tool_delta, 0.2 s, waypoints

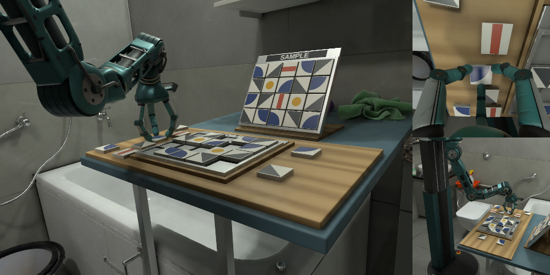R -157 175 810, 3 100 3, 35 2 -94, 43, tips 0 -28 152, 26 15 152, -27 16 152. Base. Camera 211, -2 24 97, 100 8 0

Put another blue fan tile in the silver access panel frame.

R500501490500500500485t500505498i491495497m505498499 B500500500
